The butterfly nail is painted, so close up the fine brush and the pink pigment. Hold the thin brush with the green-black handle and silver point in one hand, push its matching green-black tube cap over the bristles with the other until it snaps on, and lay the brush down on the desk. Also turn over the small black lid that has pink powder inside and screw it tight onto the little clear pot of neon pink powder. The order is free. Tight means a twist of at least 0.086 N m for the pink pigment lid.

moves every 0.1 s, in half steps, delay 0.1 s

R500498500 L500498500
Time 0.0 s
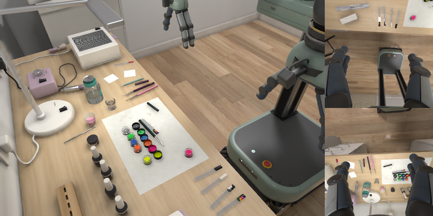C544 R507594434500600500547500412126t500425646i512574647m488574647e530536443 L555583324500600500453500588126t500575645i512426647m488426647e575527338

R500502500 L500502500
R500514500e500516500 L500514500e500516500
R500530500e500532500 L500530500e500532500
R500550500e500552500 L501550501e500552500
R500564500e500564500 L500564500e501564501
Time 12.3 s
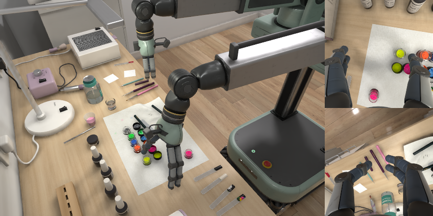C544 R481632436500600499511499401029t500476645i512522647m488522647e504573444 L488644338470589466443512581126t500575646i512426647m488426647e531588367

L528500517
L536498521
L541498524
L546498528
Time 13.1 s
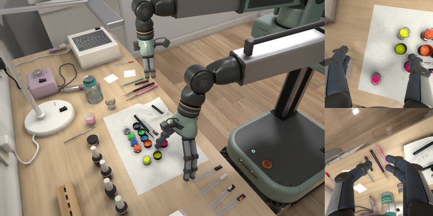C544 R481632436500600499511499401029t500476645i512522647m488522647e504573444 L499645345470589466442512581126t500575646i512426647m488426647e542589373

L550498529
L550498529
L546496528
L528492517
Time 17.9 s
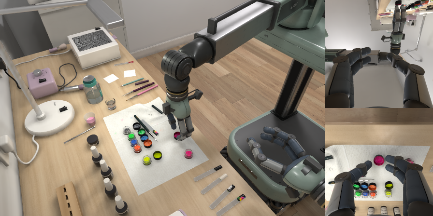C544 R504643370500600500551500414029t500476645i512522647m488522647e522582386 L552615336448500585415487449034t500526645i512475646m488475646e597610304

R499514501
R500508500t500505500i500494500m500494500
hold
Rt500505500
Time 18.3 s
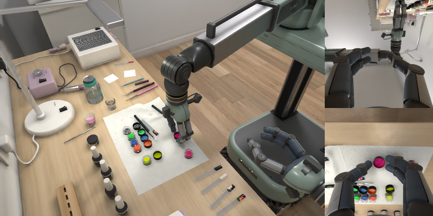C544 R503647369500600500551500414027t500477645i512521647m488521647e522585386 L552615336448500585415487449034t500526645i512475646m488475646e597610304

Rt500501500i500498500m500498500
Rt500504499i500497499m500498499
Rt500507497i500495498m500495498
Rt500509496i500493497m500494497
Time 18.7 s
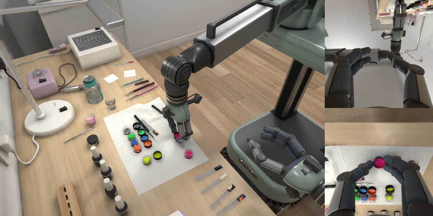C544 R503647369500600500551500414021t500480646i512518647m488517647e522585386 L552615336448500586415487449034t500526645i512475646m488475646e597610304

Rm500494498
Rt500508497i500492497m500494498
hold
Rt500508498i500493498
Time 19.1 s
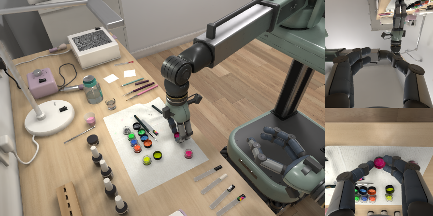C544 R503647369500600500551500414019t500481645i512517646m488516646e522585386 L552615336448500586415487449034t500526645i512475646m488475646e597610304

hold
hold
R500484503
R500468503499500499500
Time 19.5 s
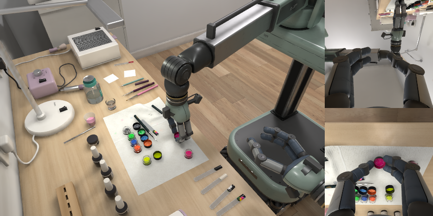C544 R503647369500600500551500414019t500481645i512517646m488516646e522585386 L552615336448500586415487449034t500526645i512475646m488475646e597610304

R501438504486502495500
R506418506470504485500 L499498504
R513418510454508469500 L489500520
R523432514440508455500 L478502537
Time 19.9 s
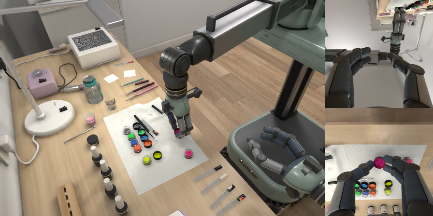C544 R504640369503600494551494414019t500481645i512517646m488516646e521579389 L552615336448500586415487449034t500526645i512475646m488475646e597610304

R533448515433508446500 L468504553
R540458517429506441500 L464504560
R544464518427506443500 L463502561
R545468516426506441500 L463502561
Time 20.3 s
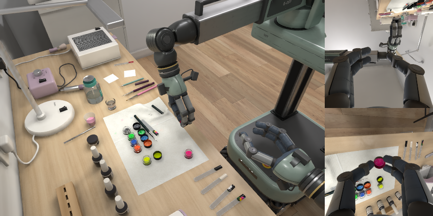C544 R509631371526589463541455420019t500481645i512517646m488516646e514577407 L548616342448500586415487449034t500526645i512475646m488475646e594610309

R545470516424508443500 L463502561
R545472516424508443500 L464504563
R545472516424508446500 L463504564
R550472515423508447500 L461504563
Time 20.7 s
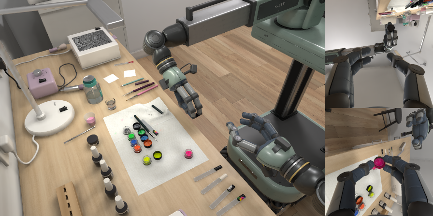C544 R516626372546557432519419444019t500481645i512517646m488516646e510589425 L542617351448500586415487449034t500526645i512475646m488475646e590611317

R557468513427508451500 L461504563
R560466513434508455500 L464504560
R547472512453506468500 L475502543
R528482508473504482500
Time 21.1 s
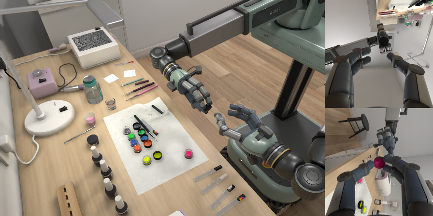C544 R525621374553514416493402479019t500481645i512517646m488516646e515607435 L536618361448500586415487449034t500526645i512475646m488475646e585611326

hold
hold
hold
hold
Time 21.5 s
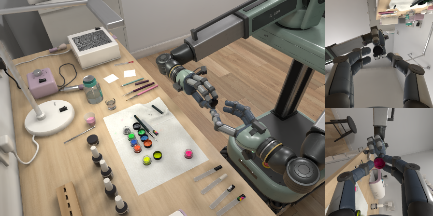C544 R528618375552500415485402491019t500481645i512517646m488516646e519612436 L534618364448500586415487449034t500526645i512475646m488475646e584611328

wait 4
L493498516
L483498531501500499500
L479498538
L481500534
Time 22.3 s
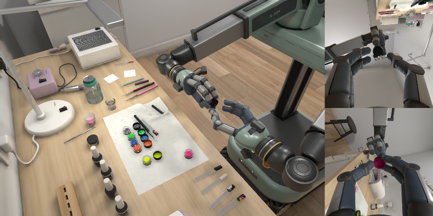C544 R528618375552500415485402491019t500481645i512517646m488516646e519612436 L533618365448500586415488449034t500526645i512475646m488475646e583611330

hold
L494498511t500494500i500505500m500505500
L499498504t500488500i500511500m500511500
Li500511500m500511500
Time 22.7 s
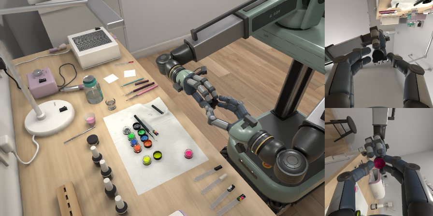C544 R528618375552500415485402491019t500481645i512517646m488516646e519612436 L531618370448500586415488449032t500525646i512476646m488476646e581612333

Lt500497499i500502500m500502500
Lt500493497i500503498m500504498
Lt500491496i500505498m500505498
Lm500506498
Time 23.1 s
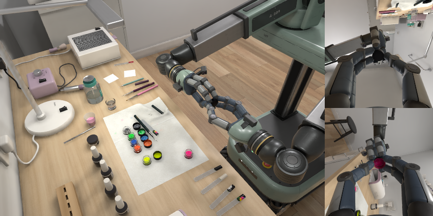C544 R528618375552500415485402491019t500481645i512517646m488516646e519612436 L531618370448500585415488448021t500519646i512482646m488481647e581611333

Lt500490497i500507498m500507498
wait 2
Rt500504499i500496499m500497500 Lt500491497i500506498
Rt500501500i500499500m500499500
Rt500498500i500502500m500502500
Rt500496500i500504500m500504500
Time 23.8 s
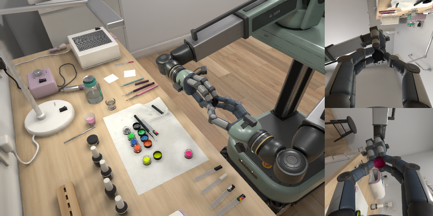C544 R528618375552500415485402491019t500481645i512518647m488517647e519612436 L531618370448500585415488448019t500518645i512483646m488482646e581611333

Rt500493500i500508500m500508500
Rt500493500m500509500
Rt500496500i500504500m500506500
Rt500499500m500502500
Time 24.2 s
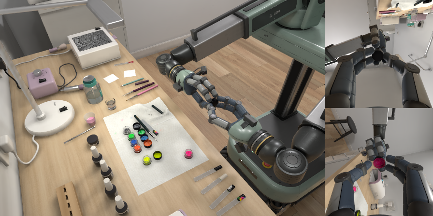C544 R528618375552500415485402491033t500474646i512524647m488523647e519612436 L531618370448500586415488449018t500518645i512483646m488482646e581611333

R496498507
R490498518
R475498543500506500500 L500498500
R457498575500514500500
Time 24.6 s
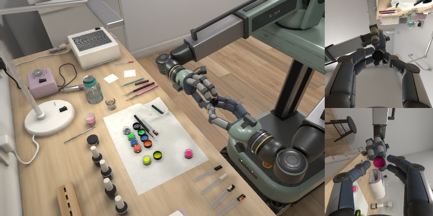C544 R528618375552500415485402491035t500473646i512525647m488526647e518612437 L531618370448500586415488449018t500518645i512483646m488482646e581611333

R446498590513520498500 L493500496486502495500
R443500587534522494500 L480506489464508485500
R447500568554520491500 L467512482442512477500
R450502551568520488500 L459516476428514471500
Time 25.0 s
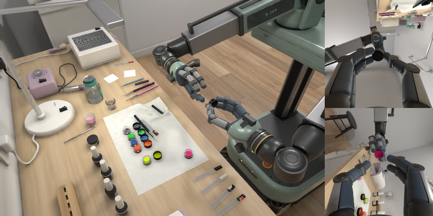C544 R521618387545504411483402487035t500473646i512525647m488526647e516610449 L530618369449506586414487450018t500518645i512483646m488482646e580609333

R450504540572522489500 L454518475422514468500
R448506530575526489500 L453516476420514467500m500507498
R445508525573530491500 L453516476419514468500t500490496i500508498m500508497
R444512518571532491500 L453518476418514467500t500488495i500509497m500509497
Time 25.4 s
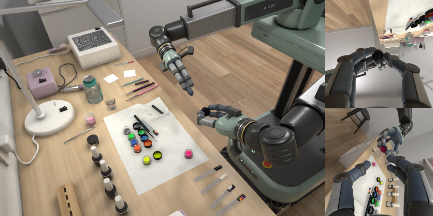C544 R513620394536534413474414456035t500473646i512525647m488526647e515596453 L524623366460546579409485463018t500518645i512483646m488482646e568592332

R442514513569536492500 L453520476416514468500m500510497
R442514511568538494500 L452520478418514470500t500490496i500507497m500508497
R442516511566542498500 L452522478418514470500t500489496i500509497m500509497
R441516512564546501500 L453524479416514471500m500510497
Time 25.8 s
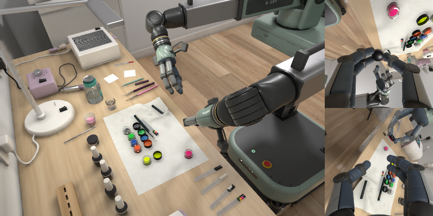C544 R504623397524563426460437433035t500473646i512525647m488526647e513584449 L517627362476581554404487476018t500517645i512483646m488482646e553578341

R441518512561548504500 L457534484419514471500
R439518511558552506500 L467550490425514471500
R439518511557554511500 L479550496439512477500
R438520509554556514500 L489538497
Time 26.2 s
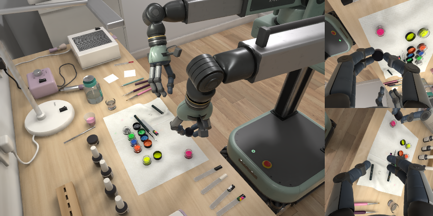C544 R494627399508584447443460428035t500473646i512525647m488526647e512576440 L510632358493598517401495488018t500517645i512483646m488482646e538573357

R438520509553556518500 Lt500490496i500508497m500508497
R438522509550558523500 Lt500492497i500506498m500507497
R448518508540548522500
R466512506526532517500 L501498501499500499500m500507498
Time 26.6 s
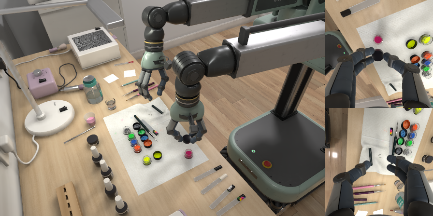C544 R484631401490596473425475438035t500473646i512525647m488526647e513573428 L509637357500600500400500492018t500518645i512483646m488482646e533577365

R483504503
hold
R499498501501502501500
hold
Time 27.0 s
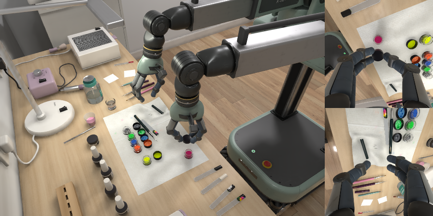C544 R479632402480597486419476446035t500473646i512525647m488526647e514574422 L509637358500600500400500492018t500518645i512483646m488482646e533577365

hold
L504506482t500488496i500509497m500510497
L505514463t500487495i500510497m500512496
R501498499 L507524456t500486495i500511497
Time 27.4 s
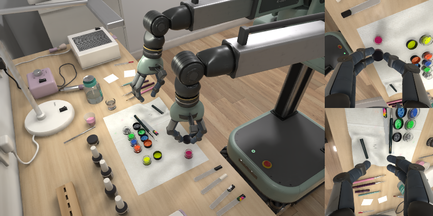C544 R479632402480597486419476447035t500473646i512525647m488526647e514574422 L509638357500600500400500492018t500517645i512483646m488482646e533577365

L505528463
L504528476i500511496
L503526489
L501522496
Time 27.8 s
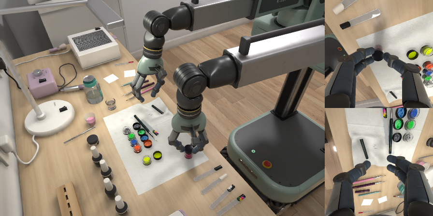C544 R479632402480597486419476447035t500473646i512525647m488526647e514574422 L510642351500600500400500492017t500517645i512483646m488483646e533580360

L501518499
hold
hold
Lt500484493i500512495m500513495
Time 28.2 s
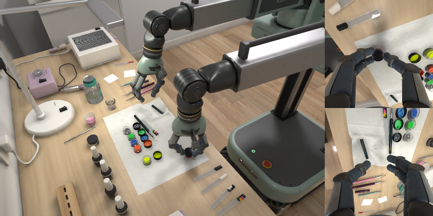C544 R479632402480597486419476447035t500473646i512525647m488526647e514574422 L510645351500600500400500492017t500517645i512483646m488483646e533583359

Lt500482492i500514495m500515494
Lt500480491i500515494m500516494
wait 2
Rt500493502i500507502m500507502
Rt500481504i500522504m500523504
Rt500462503i500538502m500533503
Rt500460498i500539498m500540498
